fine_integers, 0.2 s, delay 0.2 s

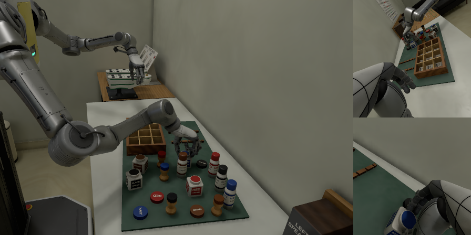R 672 -279 72, 3 -1 -100, 99 -16 3, 36, tips 14 24 134, 26 74 135, 7 77 136, -11 44 70. L 573 310 211, 0 0 -100, -34 94 0, 60, tips 12 -13 134, 26 -89 136, 7 -89 135, -11 -44 71. Base. Camera 310 -1050 636, 33 84 -43, 94 -34 7
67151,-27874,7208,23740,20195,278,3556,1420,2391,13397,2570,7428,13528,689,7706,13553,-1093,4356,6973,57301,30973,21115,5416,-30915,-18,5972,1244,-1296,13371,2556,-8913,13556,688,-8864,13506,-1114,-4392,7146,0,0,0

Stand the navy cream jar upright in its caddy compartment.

67071,-27888,7826,23735,20191,295,2056,1520,3893,13099,2457,6660,13359,625,6876,13287,-1092,4357,6558,57281,30947,21144,5414,-30916,-15,5980,1275,-1287,13370,2552,-8939,13529,664,-8894,13480,-1112,-4392,7156,0,13,5
